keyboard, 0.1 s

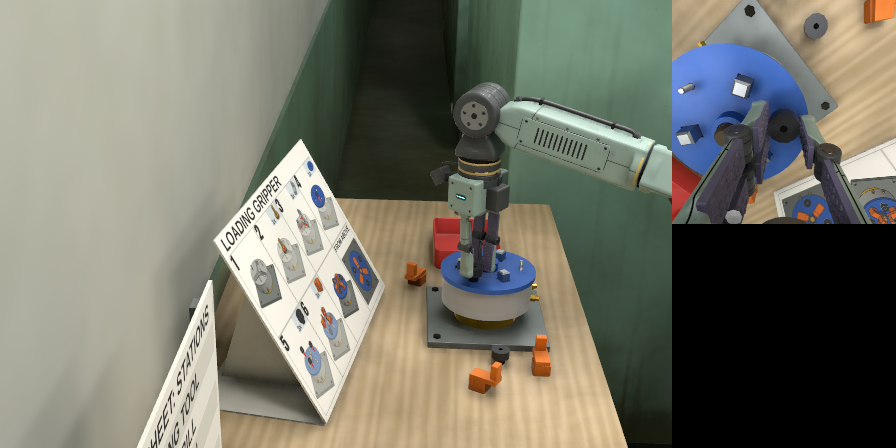R 217 666 1367, 1 100 -1, -70 0 -71, 26. Base. Camera 1656, 0 40 92, 100 0 0

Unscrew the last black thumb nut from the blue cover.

> x9
